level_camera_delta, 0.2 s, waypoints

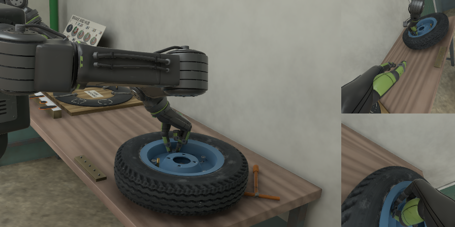R 47 522 1132, -1 100 0, 95 1 30, 2, tips 16 34 124, 16 57 126, 7 45 64, -10 42 58, -22 41 52. L -367 356 1355, 0 100 -2, -100 0 1, 32, tips 68 -88 86, 32 -130 110, 5 -139 115, -21 -130 111, -46 -110 96. Base. Camera 607, 2 34 94, 100 -7 0

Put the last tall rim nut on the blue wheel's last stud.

R500502501501499500498t500500500i500500499m500500500r500499500l501499501 L500500500500500500501t500501500i500499499m500500501l500499499
